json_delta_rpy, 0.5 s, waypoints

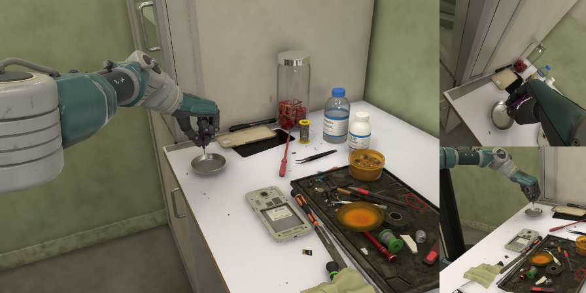R 568 -67 71, 11 8 -99, 93 33 13, 0, tips 14 42 124, 25 55 126, 6 53 125, -10 41 62, -21 40 56. Camera 398 -757 447, 26 83 -49, 94 -33 -8

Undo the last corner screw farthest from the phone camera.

{"arm": {"position": {"x": 3.6, "y": -4.1, "z": -9.1}, "rotation": {"roll": -0.1, "pitch": 0.1, "yaw": 0.0}, "thumb": {"thumb_x": 0.7, "thumb_y": 3.3, "thumb_z": -1.0}, "index": {"index_x": -1.7, "index_y": -4.1, "index_z": -1.5}, "middle": {"middle_x": 0.1, "middle_y": 0.4, "middle_z": 0.2}, "ring": {"ring_x": -0.1, "ring_y": 0.0, "ring_z": 0.1}, "little": {"little_x": 0.3, "little_y": 0.0, "little_z": 0.0}}}
